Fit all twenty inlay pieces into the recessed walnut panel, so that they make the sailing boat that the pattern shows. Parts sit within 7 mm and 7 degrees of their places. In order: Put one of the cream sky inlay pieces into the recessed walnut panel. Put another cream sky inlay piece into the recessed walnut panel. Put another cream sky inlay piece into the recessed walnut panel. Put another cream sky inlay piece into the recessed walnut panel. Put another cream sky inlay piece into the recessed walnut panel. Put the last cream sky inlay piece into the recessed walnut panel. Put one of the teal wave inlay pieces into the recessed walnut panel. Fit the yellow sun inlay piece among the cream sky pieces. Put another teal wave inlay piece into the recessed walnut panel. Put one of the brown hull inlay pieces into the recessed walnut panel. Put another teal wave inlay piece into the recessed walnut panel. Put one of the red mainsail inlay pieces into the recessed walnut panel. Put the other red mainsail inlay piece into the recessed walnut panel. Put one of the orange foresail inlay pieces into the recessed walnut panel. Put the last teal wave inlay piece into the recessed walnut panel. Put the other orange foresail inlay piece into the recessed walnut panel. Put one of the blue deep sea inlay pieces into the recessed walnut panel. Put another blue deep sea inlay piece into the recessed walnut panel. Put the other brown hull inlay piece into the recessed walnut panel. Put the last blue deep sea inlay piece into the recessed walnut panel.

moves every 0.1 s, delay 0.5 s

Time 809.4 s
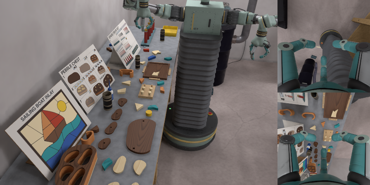C532 R506641678501600501575500434045t500470632i527515633m473515633e484613738 L689681647500600500426500432043t500532637i525486632m475485632e747634685

hold
Lt500500499
hold
hold
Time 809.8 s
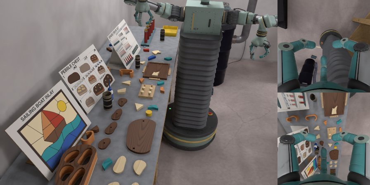C532 R504636678500600501567501426045t500470632i527515633m473515633e486608738 L689681647500600500426500432048t500532634i528484633m472484633e747634685

L501499501
hold
hold
L501499501
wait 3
R500501501 L500501502
R500507501e500508498 L500507502e499505499
R500515501e500516498 L500515501e499513499
R500524502e500524499 L500523501e499521499
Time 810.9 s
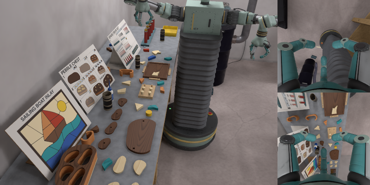C532 R504636678500600501567501426045t500470632i527515633m473515633e486608738 L690681647500600500426500433049t500533633i528484633m472484633e748634685

R500528502e500529499 L500528501e499527499
R500528501e500529498 L500528501e499528499
R500526501e500528498 L500526501e499528499
R501524501e500526498 L500524501e499526499
R501522502e501524498 L500522501e499524499
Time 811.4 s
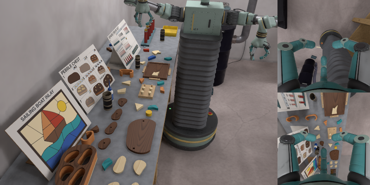C532 R504641678500600501567501426045t500470632i527515633m473515633e485613738 L690686647500600500426500432049t500533633i528484633m472484633e748638685

R500522502e501524498 L500523501e499525499
R500523501e501525498 L500523501e499525498
R500521501e501523498 L500521501e499524498
R500515501e503518498 L500515501e498520498
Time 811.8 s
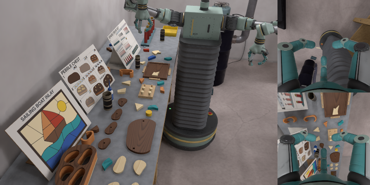C532 R504651678500600501567501426045t500470632i527515633m473515633e485623738 L690696647500600500426500432049t500533633i528484633m472484633e748648685

Re503508498
hold
R501498501
hold
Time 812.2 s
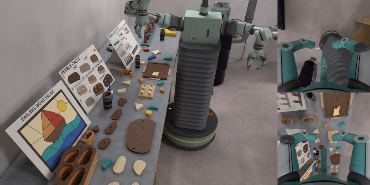C532 R504659678500600501567501426045t500470632i527515633m473515633e485632738 L690705647500600500426500432049t500533633i528484633m472484633e748657685

hold
hold
B500500499
B501501495
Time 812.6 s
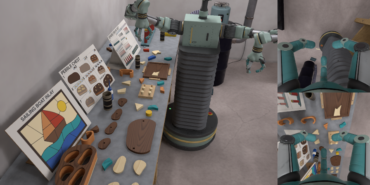C532 R504662678500600501567501426045t500470632i527515633m473515633e486634738 L690707647500600500426500432049t500533633i528484633m472484633e748660685

B501503489
B502506482
B503508474
B504509467
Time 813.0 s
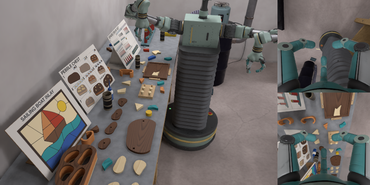C532 R504662678500600501567501426045t500470632i527515633m473515633e486634738 L690707647500600500426500433049t500533633i528484633m472484633e748660685

B505511460
B506513454
B506515448
B507516443
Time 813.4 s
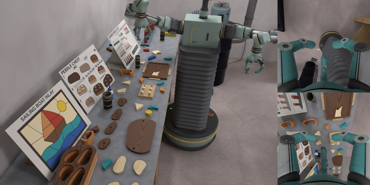C532 R501662684500600501562501422045t500470632i527515633m473515633e487634744 L684707642500600500422500437049t500533633i528484633m472484633e746660677

B508517438
B509519433
B509520428
B510521424
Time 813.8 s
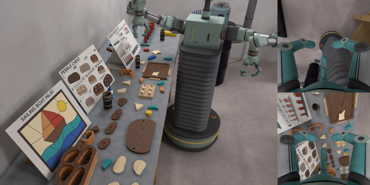C532 R497662696500600501552501415045t500470632i527515633m473515633e491634759 L674707632500600500415500447049t500533633i528484633m472484633e738660658

B510522422
B511523420
B511523417
B511523416
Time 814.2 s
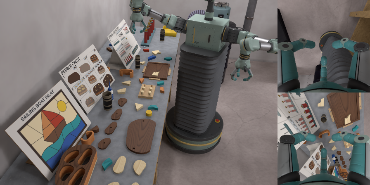C532 R494662717500600501534501406045t500470632i527515633m473515633e500634779 L654707618500600500406500465049t500533633i528484633m472484633e722660631

B511523416
B512523416
B511523416
B511523417
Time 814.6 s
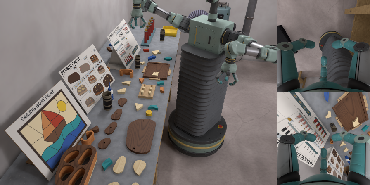C532 R496662742500600501511501401045t500470632i527515633m473515633e517634801 L628707608500600500401500489049t500533633i528484633m472484633e697660604

B511523419
B510522422
B510521425
B509520429
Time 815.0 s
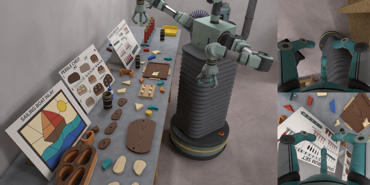C532 R504662767500600501485501401045t500470632i527515633m473515633e539634819 L598707604500600500401500514049t500533633i528484633m472484633e664660583

B509519433
B508517438
B507516443
B506514448
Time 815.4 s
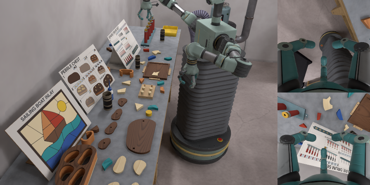C532 R518662787500600501462501407045t500470632i527515633m473515633e564634830 L570708607500600500407500537049t500533633i528484633m472484633e629660571

B506513454
B505511461
B504509468
B503507475
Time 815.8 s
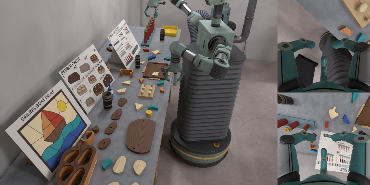C532 R531662801500600500446501416045t500470632i527515633m473515633e585634835 L549708614500600500416500554049t500533633i528484633m472484633e600660568

B502505482
B501503489
hold
hold
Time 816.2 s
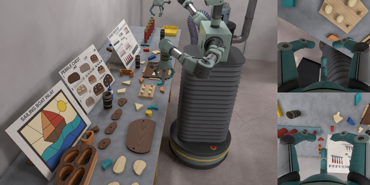C532 R541662809501600500436501423045t500470632i527515633m473515633e599634836 L536708621500600500423500564049t500533633i528484633m472484633e581660569

hold
hold
L500499500
L494501500
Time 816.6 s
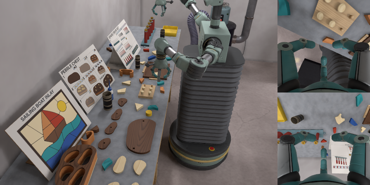C532 R545662811501600500433501426045t500470632i527515633m473515633e603634835 L532707624500600500426500567049t500533633i528484633m472484633e576660570

L485504501500501500500
L468508503
L452512505500502500500
L439516506500502500500
L432518506500503501500
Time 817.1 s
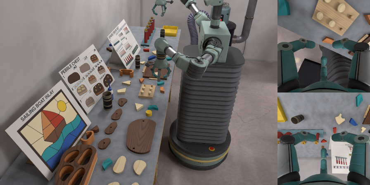C532 R545662811501600500433501426045t500470632i527515633m473515633e603634835 L532708624500600500426500567049t500533633i528484633m472484633e575660570

L429519506500503501500
L429519506500503501500
L431519506500503501500
L434518506
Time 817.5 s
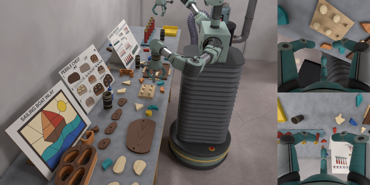C532 R545662811501600500433501426045t500470632i527515633m473515633e603634835 L519711625501600500427501568049t500533633i528484633m472484633e566660576

L444518505500502502500
L455517504500502502500
L470514503
L482509502
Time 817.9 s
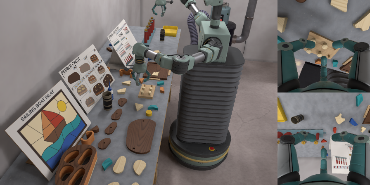C532 R545662811501600500433501426045t500470632i527515633m473515633e603634835 L494718627501600500429501571049t500533633i528484633m472484633e550662590

L492504500
hold
hold
L501499500
